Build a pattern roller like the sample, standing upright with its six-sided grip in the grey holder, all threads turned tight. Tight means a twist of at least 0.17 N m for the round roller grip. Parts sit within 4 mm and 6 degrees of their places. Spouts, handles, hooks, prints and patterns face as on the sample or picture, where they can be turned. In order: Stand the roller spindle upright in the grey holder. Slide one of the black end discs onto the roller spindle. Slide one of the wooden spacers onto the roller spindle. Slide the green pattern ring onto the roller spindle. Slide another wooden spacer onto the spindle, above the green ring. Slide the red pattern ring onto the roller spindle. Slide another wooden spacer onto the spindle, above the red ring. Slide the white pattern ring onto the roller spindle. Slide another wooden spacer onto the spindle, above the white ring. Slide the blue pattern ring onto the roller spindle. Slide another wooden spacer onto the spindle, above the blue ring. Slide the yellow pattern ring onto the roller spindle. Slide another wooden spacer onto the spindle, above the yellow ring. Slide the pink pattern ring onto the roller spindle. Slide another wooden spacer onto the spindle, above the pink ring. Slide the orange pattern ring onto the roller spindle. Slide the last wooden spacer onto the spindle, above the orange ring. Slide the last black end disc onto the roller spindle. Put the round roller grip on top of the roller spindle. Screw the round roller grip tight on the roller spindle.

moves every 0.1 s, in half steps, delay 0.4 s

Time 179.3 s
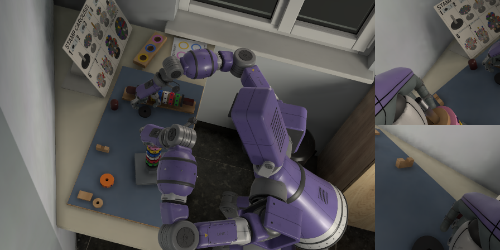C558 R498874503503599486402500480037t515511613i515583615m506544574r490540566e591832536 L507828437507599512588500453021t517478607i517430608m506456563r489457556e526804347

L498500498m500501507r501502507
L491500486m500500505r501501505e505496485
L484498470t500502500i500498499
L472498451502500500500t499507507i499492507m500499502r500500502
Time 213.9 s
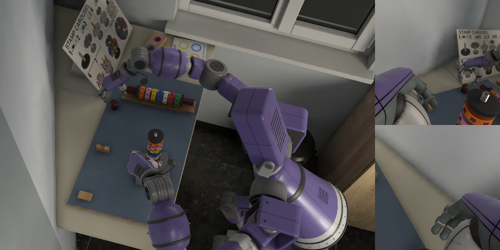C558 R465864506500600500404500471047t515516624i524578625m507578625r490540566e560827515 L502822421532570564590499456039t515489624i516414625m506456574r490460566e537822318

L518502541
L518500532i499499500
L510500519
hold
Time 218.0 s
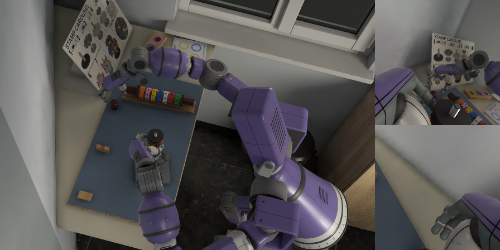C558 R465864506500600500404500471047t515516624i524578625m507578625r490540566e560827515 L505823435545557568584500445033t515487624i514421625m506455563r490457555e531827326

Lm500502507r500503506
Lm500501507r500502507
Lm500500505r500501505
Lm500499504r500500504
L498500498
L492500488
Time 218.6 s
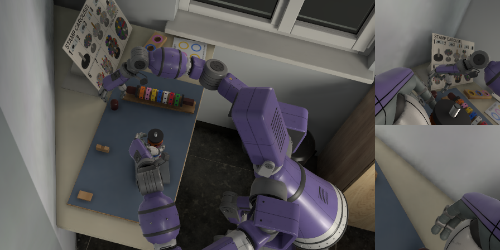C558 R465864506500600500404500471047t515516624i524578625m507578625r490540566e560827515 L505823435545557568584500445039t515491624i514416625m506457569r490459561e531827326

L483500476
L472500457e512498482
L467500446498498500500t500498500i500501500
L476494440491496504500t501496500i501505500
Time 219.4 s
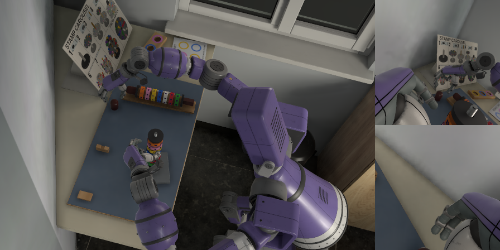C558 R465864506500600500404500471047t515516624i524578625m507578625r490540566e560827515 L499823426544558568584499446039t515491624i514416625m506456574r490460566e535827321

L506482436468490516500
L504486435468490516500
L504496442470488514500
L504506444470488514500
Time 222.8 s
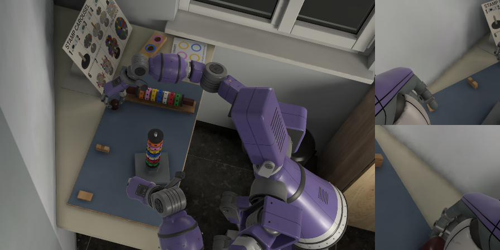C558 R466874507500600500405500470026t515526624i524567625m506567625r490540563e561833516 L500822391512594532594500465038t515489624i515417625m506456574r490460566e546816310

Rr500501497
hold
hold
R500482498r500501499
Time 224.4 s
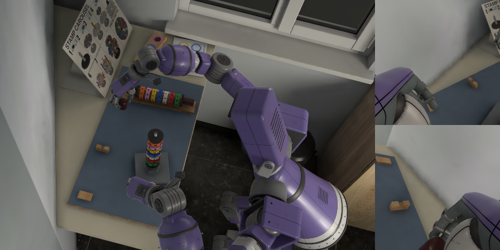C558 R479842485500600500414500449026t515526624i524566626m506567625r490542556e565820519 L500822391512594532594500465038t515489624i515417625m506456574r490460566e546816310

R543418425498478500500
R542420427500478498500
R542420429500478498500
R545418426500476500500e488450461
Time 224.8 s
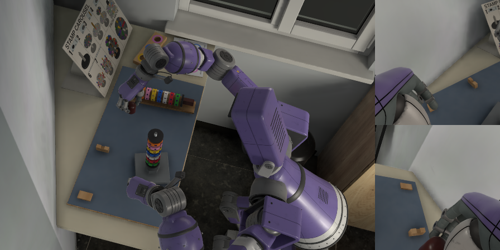C558 R487827472499600500423500437026t515526624i524566626m506567625r490542556e563812515 L500822391512594532594500465038t515489624i515417625m506456574r490460566e546816310

R545426426500478500500e492452461
R545436424500484500500e492456461
R543452423500490500500e493466466
R536470438e497476477
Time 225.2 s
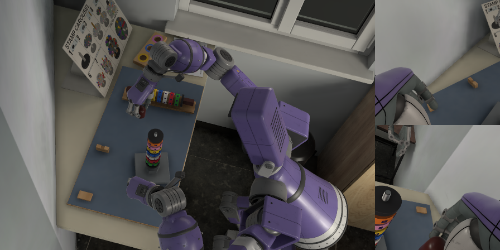C558 R496811457500600500433500425026t515526624i524566626m506567625r490542556e560803508 L500822391512594532594500465038t515489624i515417625m506456574r490460566e546816310

R525484458
R513494478
hold
hold
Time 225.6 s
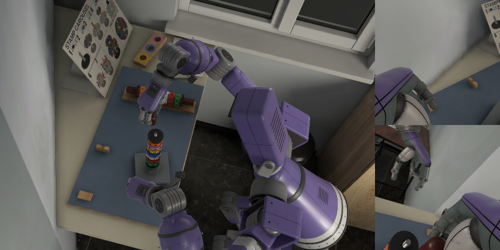C558 R505799441499600501442500419026t515526624i524566626m506567625r490542556e559795501 L500822391512594532594500465038t515489624i515417625m506456574r490460566e546816310

hold
R500508502
R500516502
R500526500
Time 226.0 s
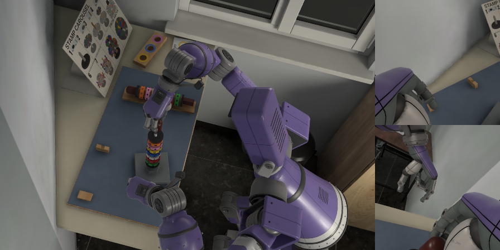C558 R507797437500600501441500419026t515526624i524566626m506567625r490542556e559794501 L500822391512594532594500465038t515489624i515417625m506456574r490460566e546816310

R500530500
R500528502
R500520500
R500512500
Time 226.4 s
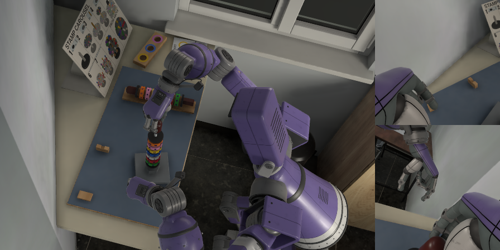C558 R507800437499600500442500419026t515526624i524566626m506567625r490542556e559796502 L500822391512594532594500465038t515489624i515417625m506456574r490460566e546816310

hold
R500500500
hold
hold
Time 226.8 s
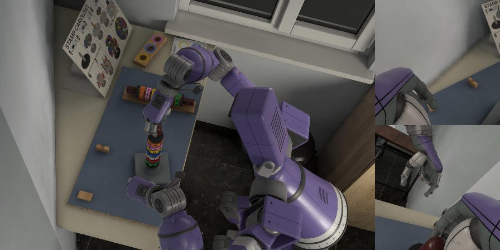C558 R507805438500600500441500419026t515526624i524566626m506567625r490542556e559799504 L500822391512594532594500465038t515489624i515417625m506456574r490460566e546816310

R500504500
R500510500
R500512500
R500512500
R500512500
R500512500
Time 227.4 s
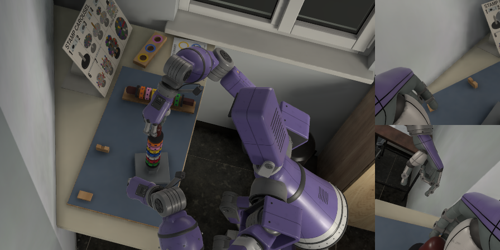C558 R507806437500600500442500419026t515526624i524566626m506567625r490542556e559800504 L500822391512594532594500465038t515489624i515417625m506456574r490460566e546816310

R500500500
hold
hold
hold
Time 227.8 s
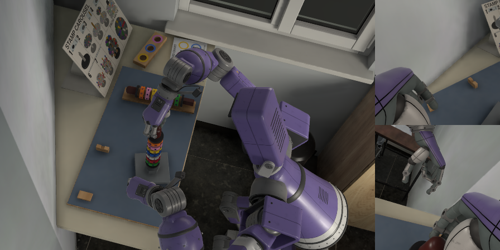C558 R507808437499600500441500419026t515526624i524566626m506567625r490542556e559801505 L500822391512594532594500465038t515489624i515417625m506456574r490460566e546816310

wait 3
R500500500498510500500
R500500500498528500500
R500500502500558498500
R500500500500586498500
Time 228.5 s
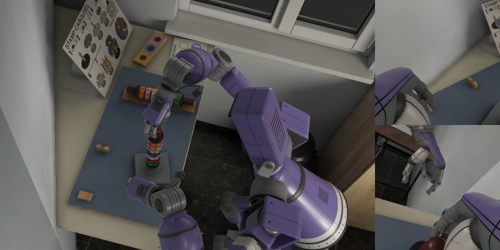C558 R507808437500600500441500419026t515526624i524566626m506567625r490542556e559801505 L500822391512594532594500465038t515489624i515417625m506456574r490460566e546816310

R500502500502602500500e511460486
R500500500500602500500
R500500500500604500500
R500500498500606500500
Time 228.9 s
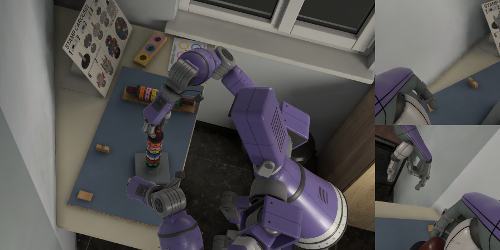C558 R507808438501600500416501446026t515526624i524566626m506567625r490542556e561797506 L500822391512594532594500465038t515489624i515417625m506456574r490460566e546816310

R500502498500604500500
R498502498500600500500t500512497i499493498m500494498r500501500e494452421
R500500500502574500500t500504499i500498499m500498499r500501500
R500500500502546500500t500499500i500501500m500501500r500499500
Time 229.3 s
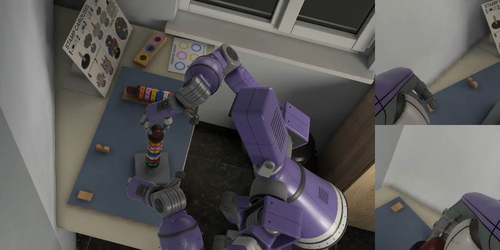C558 R507808438500600500401500515026t515526624i524566626m506567625r490542556e561788498 L500822391512594532594500465038t515489624i515417625m506456574r490460566e546816309

R500500500500510500500t501499500i500502500m500501500r500499500
R500500500500478500500t501499500i500502500m500502500
R500502500500436500500t501498500i500503500m500502500e511516554
R500502500498404498500t500497500i500503500m500503500
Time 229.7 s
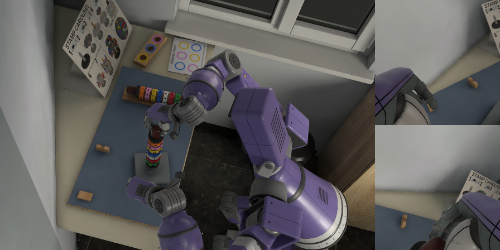C558 R507808437500600500424500565029t514524624i524567625m506568625r490542556e560781485 L500822391512594532594500465038t515489624i515417625m506456574r490460566e546816310

R502500502498386500500
R500500502498380500500t500499500i500503500r500500502e504562575
R500500500500380500500i500502500r500499505
R500498500500378500500i500501500r500498506
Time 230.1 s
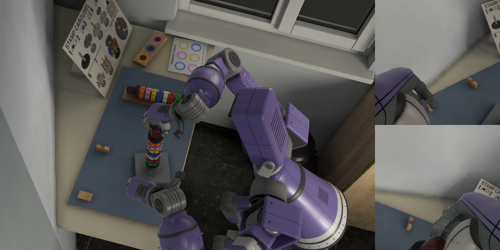C558 R507808437500600500405500532033t515522624i524570626m506571625r490542556e562784494 L500822391512594532594500465038t515489624i515417625m506456574r490460566e546816309

R498500500498380502500r500499506
R498500502498386502500t500503500i500497500m500497500r500499505e471548492
R498502500498416500500t500508500i500491500m500495500r500500504
R500500500500450500500t500510500i500494500m500495500
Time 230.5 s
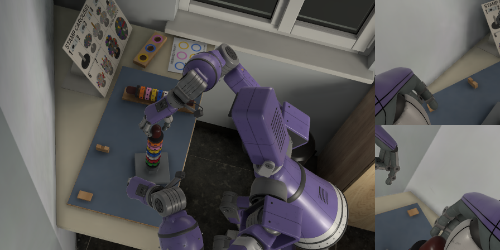C558 R507808437501600501413501450036t515521624i524573626m506572625r490541561e561797505 L500822391512594532594500465038t515489624i515417625m506456574r490460566e547816309

R500500500500488500500t500499500i500494500m500498500
R500500500500522500500t500503499i499498499m500498499
R500500500500564500500t501510497i499495498m500494498r500500497
R500500500502598500500t502519495i499494498m500493497e536458522
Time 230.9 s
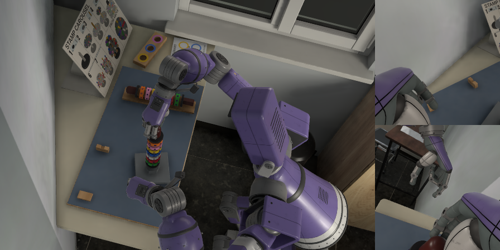C558 R507808437500600500457500410029t515525625i524568626m506569626r490540566e556803503 L500822391512594532594500465038t515489624i515417625m506456574r490460566e546816310

R502500500500616500500i499493498m500493497r500500497
R502500500500618500500i499492498m500492497r500500497e516448483
R500500500500618500500
R498500498500618500500r500500497
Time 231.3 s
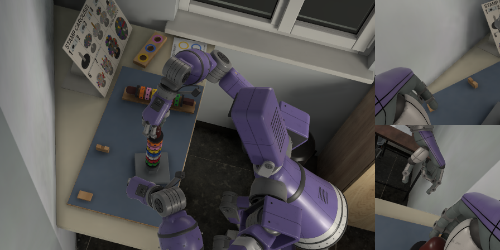C558 R507808437500600500427501432027t514525624i524567625m506568625r490540564e560800505 L500822392512594532594500465038t515489624i515417625m506456574r490460566e546816310

R500500498500620500500t503517496r500501497
R500498498500612500500t502513497i499494498m499494498r500500498e492448414
R500498500502584500500t501504499i499498499m500498499r500500501
R500498500502550500500t500499500i500501500m500501500
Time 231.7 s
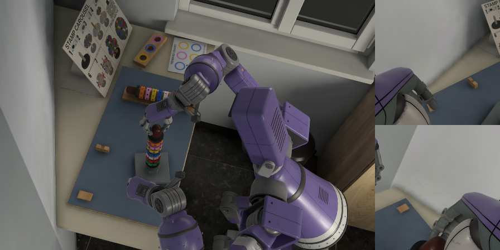C558 R507808438500600500402501519026t514526624i524567625m507568625r490540560e561789499 L500822391512594532594500465038t515489624i515417625m506456574r490460566e546816310

R500498500500512500500t500499500i500501500r500500502
R500500500500480500500t500498500i500502500m500502500
R500500500500436500500t500498500i500502500m500502500
R500500500500402500500i500502500m500502500e514536579
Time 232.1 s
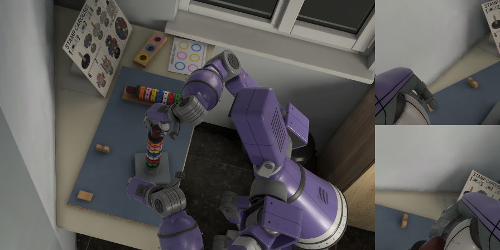C558 R507808437500600500423500563029t514525624i524568625m506569625r490541560e560782486 L500822391512594532594500465038t515489624i515417625m506456574r490460566e546816310

R502500502498386500500i500503500r500500501
R502500500498380500500t500499500r500500503
R500500500500380500500r500500504e498562555
R498500500500382500500t501499500i499500500
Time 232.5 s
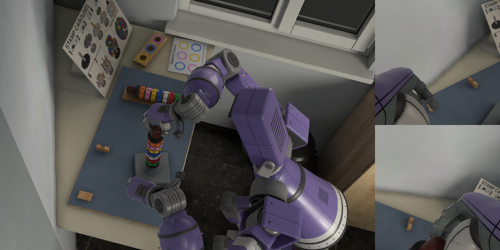C558 R507808437500600500405500532033t514522624i524570625m506571625r490541561e561785494 L500822391512594532594500465038t515489624i515417625m506456574r490460566e546816310

R498500502498380500500r500500502
R498502500498384500500t501503500i499498500m500497500
R500502500498414502500t500508500i500492500m500492500
R500500500500450502500t500502500i500499500m500499500
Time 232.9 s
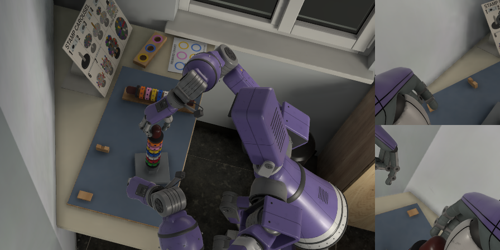C558 R507808437500600501418501442035t515522624i524572625m506572625r490540565e561797505 L500822391512594532594500465038t515489624i515417625m506456574r490460566e546816310

R500500500500490500500t500506499i500498500m500498499r500500499
R500500500500522498500t501513497i499497499m500496498r500500497e510488508
R500500500502564500500t501515496i499494498m500493497
R502500500502596500500r500500497
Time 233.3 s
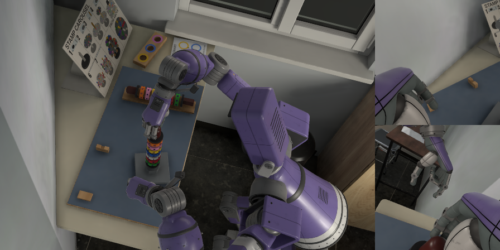C558 R507808437500600499457499410029t515524625i524568625m506568626r490540566e555805502 L500822391512594532594500465038t515489624i515417625m506456574r490460566e546816310

R502498498500614500500t501515496i499492498m499490497r500500497
R500498500500618500500e524436485
R498500498500618500500r500500497
R500500498500620500500r500501497
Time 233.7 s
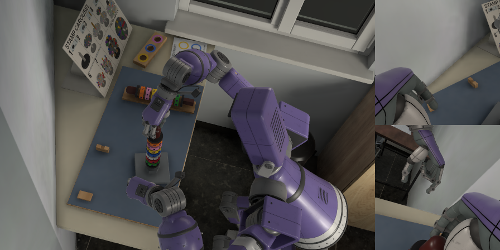C558 R507808438500600500427501432027t515527624i523568625m507569625r490540563e559801505 L500822392512594532594500465038t515489624i515417625m506456574r490460566e546816310

R500500500500622502500
R500498500500616500500t501512497i500495499m500494498e492450414
R500498500500586500500t500504499i500498499m500498499r500499501
R500498498500550500500t500499500i500501500m500501500
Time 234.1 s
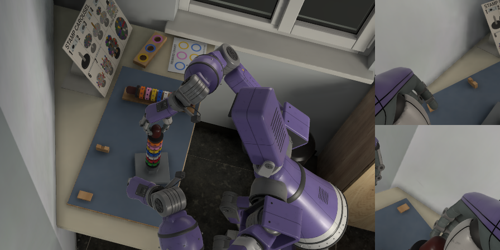C558 R507808437501600500400501508027t515526624i523567625m506568625r490541559e562788499 L500822391512594532594500465038t515489624i515417625m506456574r490460566e546816310

R500500500500510500500t500499500m500501500
R500500500500480500500t500498500i500502500m500502500
R500500500500436500500i500502500
R500500502500402500500e512534576
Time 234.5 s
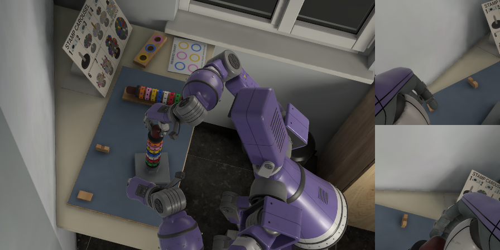C558 R507808437500600500423500564029t515525624i524568625m506569625r490541559e560781486 L500822391512594532594500465038t515489624i515417625m506456574r490460566e546816310

R502500502500384500500t500498500m500501500r500500502
R502500502500380500500r500500504
R500502500500380500500i500501500r500500505
R498500500498380500500r500500504e489562534
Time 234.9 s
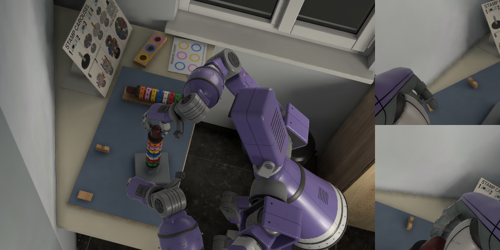C558 R507808437500600500405500532032t515523624i524570625m506571625r490540559e561785494 L500822391512594532594500465038t515489624i515417625m506456574r490460566e546816310

R498500500498378500500r500500503
R500500500498388500500t500502500i500499500m500498500r500500502
R500502500500416500500t500508500i500493500m500492500
R498500500500450500500t500501500i500501500m501500500
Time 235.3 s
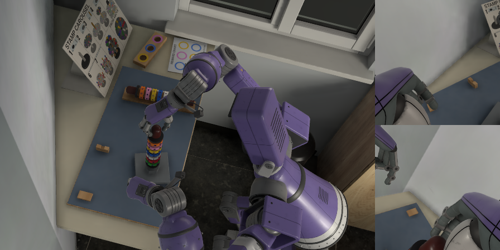C558 R507808437500600501414501450035t515522624i524571625m506572625r490540564e561797505 L500822391512594532594500465038t515489624i515417625m506456574r490460566e546816309

R500500500500478500500t500506499i500499500m500498499r500500499
Rt501512497i499497499m500496498r500500497
Rt501516496i499493499m500492497
R500500500500500500500r500500497
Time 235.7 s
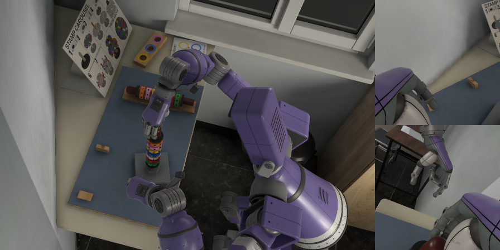C558 R507808437500600500457500410029t515524624i524568625m506569626r490540566e555804502 L500822391512594532594500465038t515489624i515417625m506456574r490460566e546816309

Rt500514496i499492498m500491497r500500497
R500500500500502500500t500510498i500495499m500493498
R500500500500512500500t500509498r500500497
R500500500500528500500r500501497e514486513
R500500500502562500500i499496499
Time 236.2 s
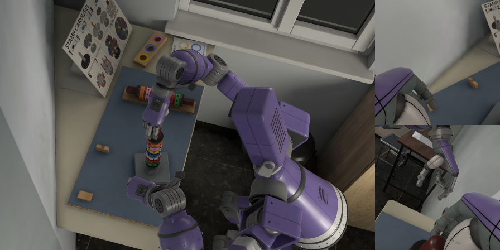C558 R507808437500600500460500408027t516527624i523569625m506569625r490540562e555805502 L500822391512594532594500465038t515489624i515417625m506456574r490460566e546816310

R500500500502596500500
R500500498500614500500t501511497r500501498
R500500498498620502500t501513497i499495499m499493498
R500500500500620502500t501515496i499494499m499492498e514434462
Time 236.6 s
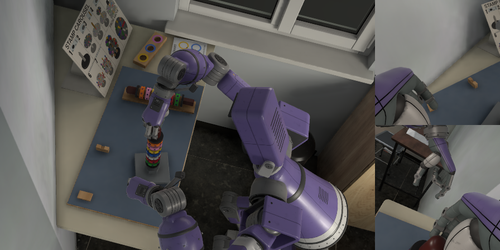C558 R507808437501600500448500415027t515527624i524568625m507569625r490541558e558802504 L500822391512594532594500465038t515489624i515417625m506456574r490460566e546816310

R500500500500620500500r500501499
R500500500500622500500t502516496i499493498m500491497
R498500498500612500500t501512497i499495499m500493498e491450416
R500500498500584500500t500504499i500498499m500498499
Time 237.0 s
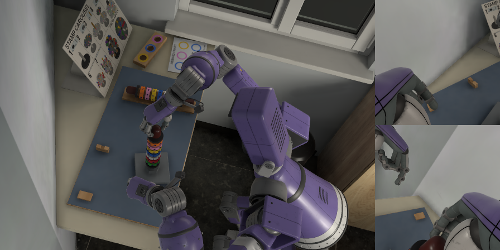C558 R507808437500600500403500477027t515527624i524568625m506569625r490542556e562791502 L500822391512594532594500465038t515489624i515417625m506456574r490460566e546816310

R500500500500548500500t500499500i500501500m500501500r500499501
R500500502500512500500t500499500i500502500m500501500
R500500502500480500500t500498500i500502500m500502500
R500500500500436500500i500502500m500502500
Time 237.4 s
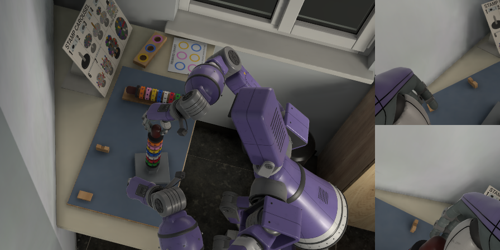C558 R507808437500600500416500554027t515527624i523568625m506569625r490543556e561781487 L500822391512594532594500465038t515489624i515417625m506456574r490460566e546816310

R500500500500402500500
R500500500500386500500e511550582
R500500500500382500500t500499500r500499502
R500500500498380500500t500498500r500499504
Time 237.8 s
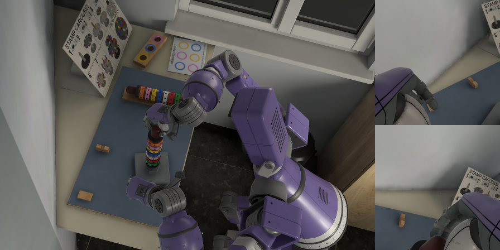C558 R507808437500600500417500555031t515524624i524570625m506571625r490542557e561783490 L500822391512594532594500465038t515489624i515417625m506456574r490460566e546816310

R500500502498378500500i500501500r500499505e488564536
R500500502498378500500r500499505
R500500500498388500500t500502500i500499500m500497500r500499506
R498502498498416500500t500508500i500492500m500492500r500500504
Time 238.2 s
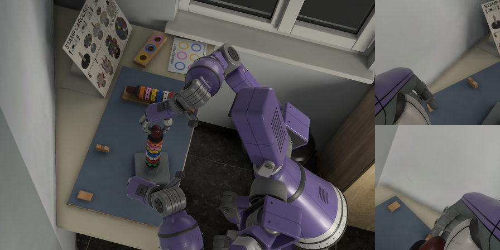C558 R507808437500600501402500481033t515523624i524571625m506572625r490541558e562794504 L500822391512594532594500465038t515489624i515417625m506456574r490460566e546816310

R498500500500450502500t500501500i500501500m500499500
R500500500500488500500t501506499i500499500m500498499r500500499
R502500500500522500500t501513497i499498499m500496498r500500497
R502500500500562500500t501516496i499494499m500493497e526472522
